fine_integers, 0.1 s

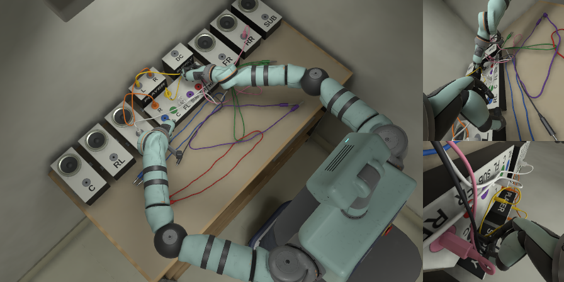R 808 -111 88, 80 -35 -50, 40 92 0, 0, tips 14 32 91, 16 45 92, 6 38 53. L 652 130 112, 0 0 -100, -51 86 -1, 12, tips 14 -22 90, 14 -57 91, 5 -37 62. Base. Camera 216 390 1421, 23 -25 -94, -73 -68 0
80812,-11085,8835,4309,20577,-2454,0,1394,3223,9060,1561,4504,9216,559,3753,5268,65199,12989,11199,-8288,30284,-83,1221,1406,-2217,9038,1420,-5736,9141,530,-3660,6239,0,0,0

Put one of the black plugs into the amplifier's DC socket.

80723,-11105,8609,4297,20594,-2477,0,1705,4916,7961,1966,2887,7997,558,3757,5262,65227,12983,11174,-8290,30287,-75,1259,1410,-2223,9038,1444,-5724,9097,530,-3665,6254,-8,-7,-1
